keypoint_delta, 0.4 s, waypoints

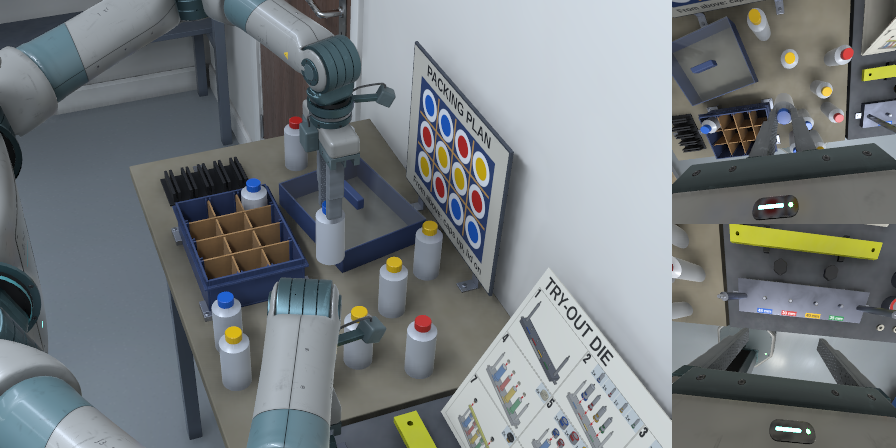R -28 1013 767, 0 100 0, 30 0 -95, 128. L 0 989 1247, 0 100 0, 35 0 -94, 25. Base. Camera 1228, 1 64 77, 100 -1 0

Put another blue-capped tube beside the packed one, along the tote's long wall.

R499499502500501500500500500 L402495635497499504500499496 B500500500
